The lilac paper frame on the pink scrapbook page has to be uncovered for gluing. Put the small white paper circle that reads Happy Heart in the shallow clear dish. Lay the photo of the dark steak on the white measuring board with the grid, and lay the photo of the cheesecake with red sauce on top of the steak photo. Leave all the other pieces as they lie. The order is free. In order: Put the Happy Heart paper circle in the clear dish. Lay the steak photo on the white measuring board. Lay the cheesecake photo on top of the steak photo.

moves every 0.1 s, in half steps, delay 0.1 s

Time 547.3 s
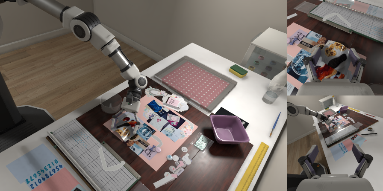C543 R395608318581536546540521411096e314524322 L498673383478557421404500526081e452594450

L498504504
L498504504
hold
L497504503502500501504
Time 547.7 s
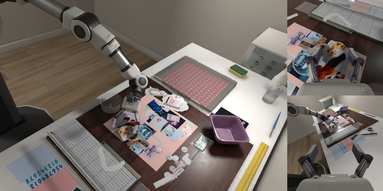C543 R395608318581536546540521411096e314524322 L499673383478556420404501527075e452595451

L497500501
L497492501502500501503
L497482501
L496472500
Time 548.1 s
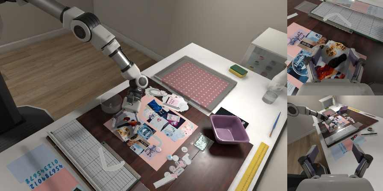C543 R395608318581536546540522411096e314524322 L499673383478557421404500527082e452594451

L496468500500498500500
L498466499500494500500
L501476498502484501500
L501486498504474500500
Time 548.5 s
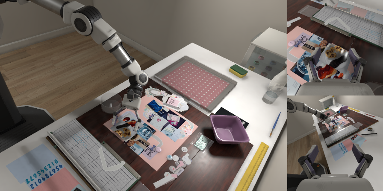C543 R395608318581536546540521411096e314523322 L499668383480557420403500525082e454586450

L501492498504464500500
L500494500504462500500
L500494500505460502500
L500494500505460502500
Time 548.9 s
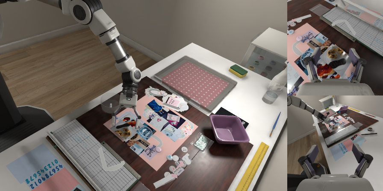C543 R395608318581536546540521411096e314524322 L500666382497559419400499503082e454574449

L501496498506460501500
L500496500506462501500
L500496500505462502500
L503494499505460502500
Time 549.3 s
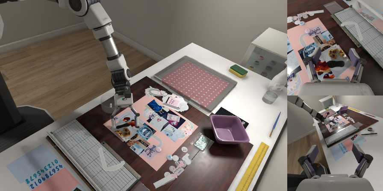C543 R395608318581536546540521411096e314524322 L500666382519562424403498475082e452566446

L502496501506460501500
L501496498506460501500
L500498500504462500500
L500496500504466500500
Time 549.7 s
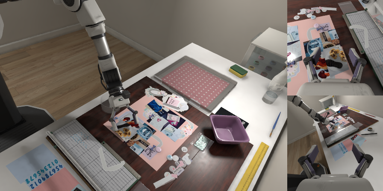C543 R395608318581536546540521411096e314524322 L501665382537565434414498450082e448561441

L502496501504474500500
L500498500502484501500
L499498502500492500500
L499498502
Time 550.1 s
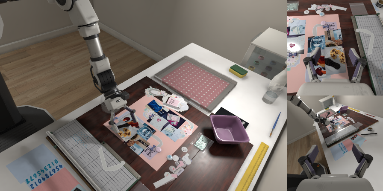C543 R395608318581536546540521411096e314524322 L501665381548567443424499435082e445559436

hold
hold
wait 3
L501498503
hold
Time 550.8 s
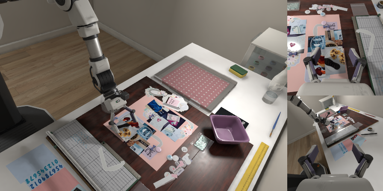C543 R395608318581536546540521411096e314524322 L501665381549567444425499434082e445559436

hold
hold
L499504502499504497500
L499514502495510496503
L497524501493516495500
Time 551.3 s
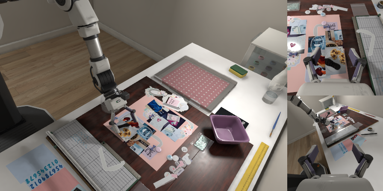C543 R395608318581536546540521411096e314524322 L502665381549566443425500434082e445559436

L497530503492518494500
L498532504
L498528504497504497491
hold
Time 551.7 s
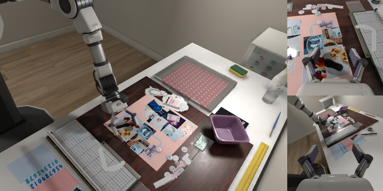C543 R395608318581536546540521411096e314524322 L502671382545562436418500442085e447567438

L494502504500500500483
L496494505
L495496507
hold
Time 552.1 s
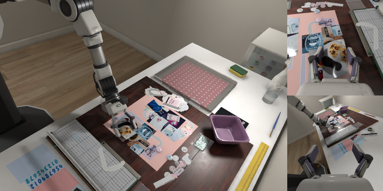C543 R395608318581536546540521411096e314524322 L501673382545562436418500442067e448568438

hold
L499492502
L499484502
L499474502
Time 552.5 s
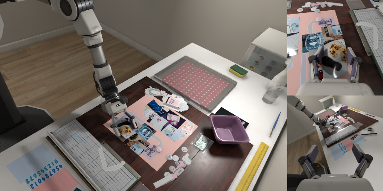C543 R395608318581536546540521411096e314524322 L501672382545562436418500442067e448567438

L497468501
L497462501
L497464501
L500476500
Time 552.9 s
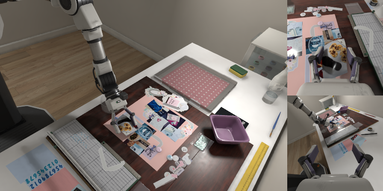C543 R395608318581536546540521411096e314524322 L501667382545562436418500442067e447562439

hold
L499498502
hold
hold
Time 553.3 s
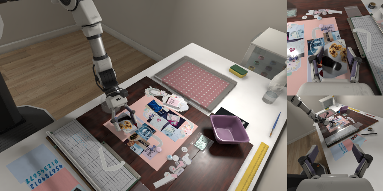C543 R395608318581536546540522411096e314524322 L501664382545562436418500442067e447560439

L483498495500502500500
L464498488500506500500
L440498478500508500500
L422498473500510500500
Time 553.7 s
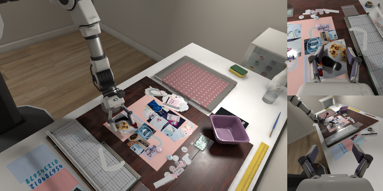C543 R395608318581536546540521411096e314524322 L497664381544562435417500444067e446559438

L408500466500514500500
L402498464498516499500
L399500462498516499500
L399500462500516500500
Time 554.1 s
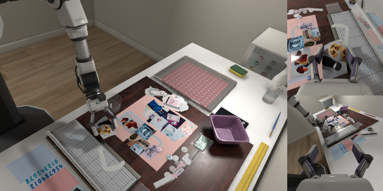C543 R395608318581536546540521411096e314524322 L478664374538561431412500452067e440556430

L401502461500516500500
L410502465499516502500
L434514476
L462524488
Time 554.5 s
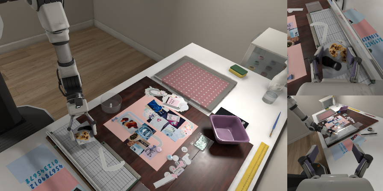C543 R395608318581536546540522411096e314524322 L459665365531562428408501461067e427555417

L484528497
L495524502498502499500
L501514503
L501506503500500500507
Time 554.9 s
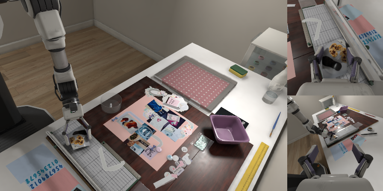C543 R395608318581536546540522411096e314524322 L457670365530561427407500462067e427559416

hold
L500498500500500500512
L501500498
L501502498
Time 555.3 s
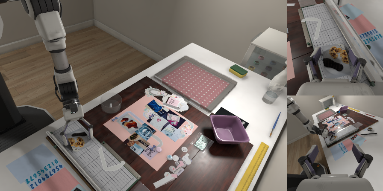C543 R395608318581536546540521411096e314524322 L457670364530561427408501462082e427560416

hold
hold
hold
L501480503
L508464508500502500500
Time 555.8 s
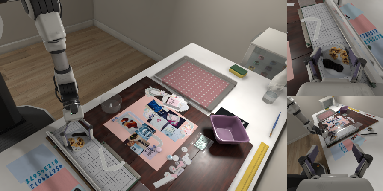C543 R395608318581536546540521411096e314524322 L457671364530562427408500462082e427561416

L530456522498508499500
L556462536497516501504
L579478548497522501500
L591494555497526501504
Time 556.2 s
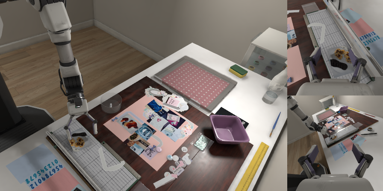C543 R395608318581536546540522411096e314524322 L462664367526561425406500467084e433554422

L594504559496526500500
L594504559496526500500
L594504561496526498500
L592504560498526499503
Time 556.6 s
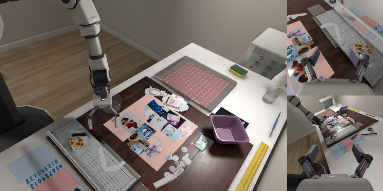C543 R395608318581536546540521411096e314524322 L484664380510559420401499487088e451562446

L583504554498524499500
L575504548498520499500
L554504537498516499500
L534500526498510499500
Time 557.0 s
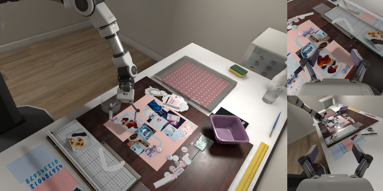C543 R395608318581536545540521411096e314524322 L499665389499558418400499501091e456571454

L516498514
L505498504501500498500
L498498499501500498500
hold
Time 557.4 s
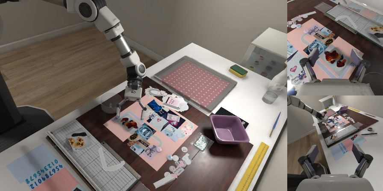C543 R395608318581536546540521411096e314524322 L504665393495557418400499506091e457576457

hold
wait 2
L496496500
hold
hold
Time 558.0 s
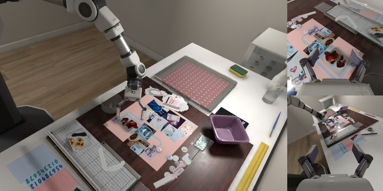C543 R395608318581536546540521411096e314524322 L504665392495557418400500506091e457575457

hold
L496516500
L496534500
L496542500
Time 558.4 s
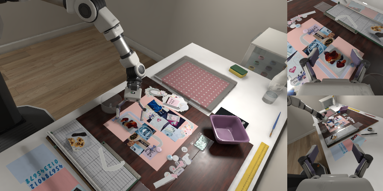C543 R395608318581536546540521411096e314524322 L504667392495557418400500506091e457576456

L498536499
L497524501
L496514500
L497504501
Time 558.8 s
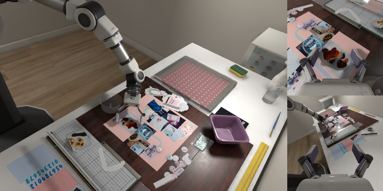C543 R395608318581536546540521411096e314524322 L504674392495557418400500506091e456584455

L497504501500500500495
L499502502
L500502504500500500490
L500500504
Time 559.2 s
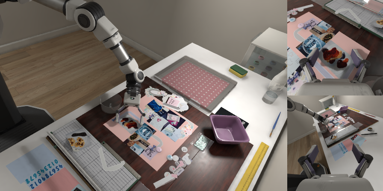C543 R395608318581536546540521411096e314524322 L504674392495557418400500506091e456585455

L501500507500500500490
L502502505502500501490
L502502505502500501490
L500502504
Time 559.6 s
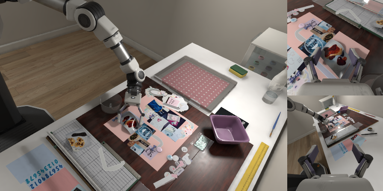C543 R395608318581536546540521411096e314524322 L505673393495557418400500506076e456585456

L498504504500500500497
L498504504
L498502504502500501503
L499498502
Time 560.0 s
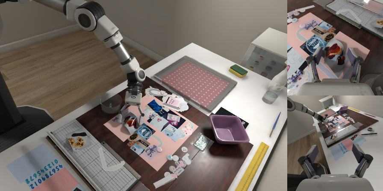C543 R395608318581536546540521411096e314524322 L505673393495557418400500506073e456585456

L497492501500498500507
L498482499
L496474498
L499468497
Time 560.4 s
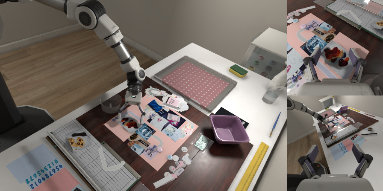C543 R395608318581536546540521411096e314524322 L505671393495557418400500506082e456583456

L499468497502496501500
L502474496505484502500
L502486496508474501500
L501492498510466502500
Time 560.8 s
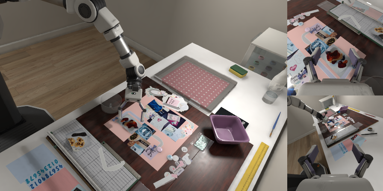C543 R395608318581536546540521411096e314524322 L506666392501559419400499498082e457576456

L501494498510462502500
L501494498512462503500
L501494498512462503500
L503494499512462503500
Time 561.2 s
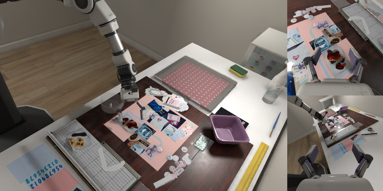C543 R395608318581536546540521411096e314524322 L506666391519564426404498473082e455567454

L503496499510462502500
L501496498510464502500
L501496498510468502500
L501494498508476501500
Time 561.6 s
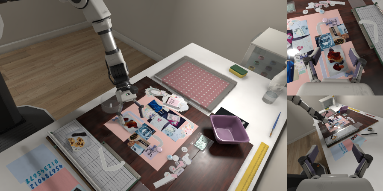C543 R395608318581536546540521411096e314524322 L507665391536570438414499449082e452561449

L498498499504484502500
L497498501502490501500
L499498502
hold
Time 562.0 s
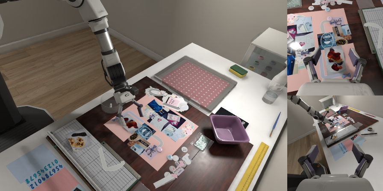C543 R395608318581536546540521411096e314524322 L508665391541572444420500440082e450559445

hold
hold
L497510503500504500500
L496522505500506500500
L496532505500506500500
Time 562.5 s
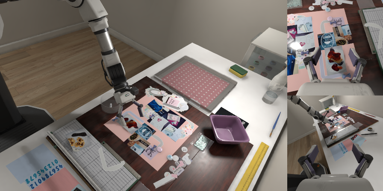C543 R395608318581536546540521411096e314524322 L508665391541572444419500441082e450559445

L496532505
L497528503501502498500
L497520503501500498493
L497508503
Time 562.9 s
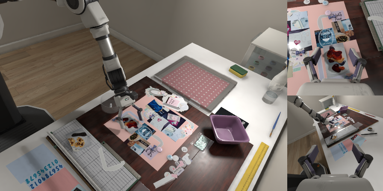C543 R395608318581536546540521411096e314524322 L507673391539572443418500443082e451566444

L496498505498500499486
L496496505
L496496505
L497498503500500500497
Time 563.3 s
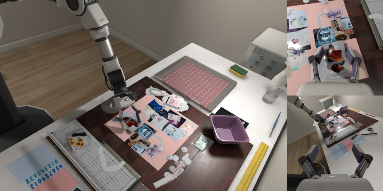C543 R395608318581536546540521411096e314524322 L507673392540572443418500443068e451566445

L497496503
L497492503
L497486501
L497476501
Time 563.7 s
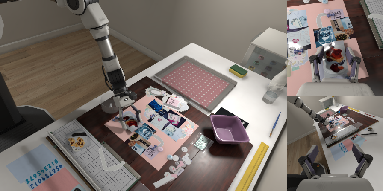C543 R395608318581536546540521411096e314524322 L507672392540572443418500443065e451565445

L497468501
L497460501500500500503
L497464503
L497474501
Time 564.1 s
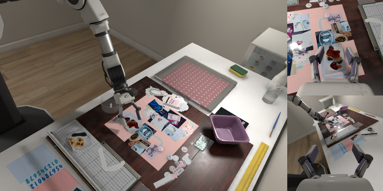C543 R395608318581536546540521411096e314524322 L507666392540572443418500443067e451558446

hold
hold
hold
hold
hold
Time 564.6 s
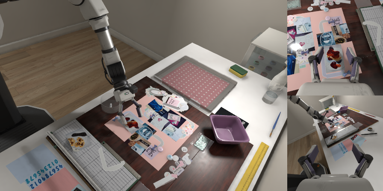C543 R395608318581536546540521411096e314524322 L507664392540572443418500443068e451557447

hold
hold
L498498504
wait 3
L497498501498506499500
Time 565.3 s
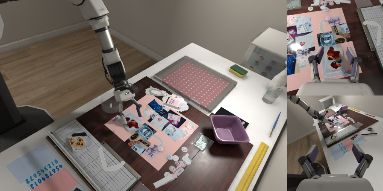C543 R395608318581536546540521411096e314524322 L507664392540572443418500443068e451557447

L497498501498512499504
L497500503496520500500
L497500503492526499507
L497500503492532499500
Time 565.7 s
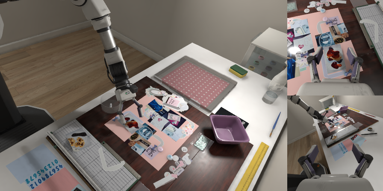C543 R395608318581536546540521411096e314524322 L507664392534570438412499452074e452559449

L494500504492536499504
L494500504490536498500
L496500505490536498504
L496500505490536498500
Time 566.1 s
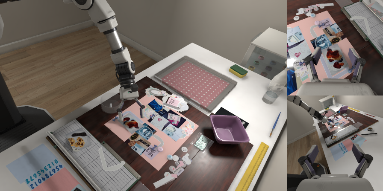C543 R395608318581536546540521411096e314524322 L506664392518566427403499474082e455563453

L496498505492536499504
L495500502492536499500
L495500502492536499504
L496500505490532498500
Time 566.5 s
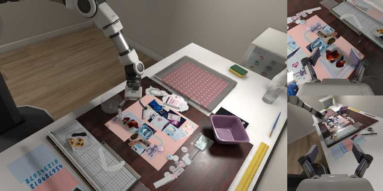C543 R395608318581536546540521411096e314524322 L506665393499562421400499500089e457571456

L496498505492528499500
L497498503494522499500
L496498500496514500500
L495498502497506501500
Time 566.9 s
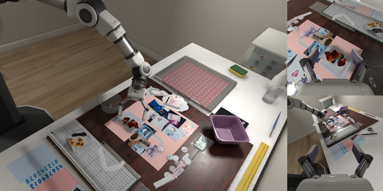C543 R395608318581536546540521411096e314524323 L506665393485558420402500518091e457581457

L497498501498502499500
hold
L497498501
hold
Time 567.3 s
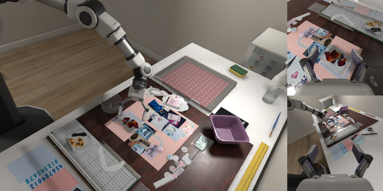C543 R395608318581536546540521411096e314524322 L506665393484557420402500520091e457583457

L496506500
L495524498500502500500
L493536497500504500500
L494538499
L496530500
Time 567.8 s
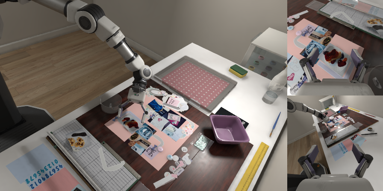C543 R395608318581536546540521411096e314524322 L505670393482558420402500521091e456589456

L497518501
L497508503
hold
L497502503500500500494
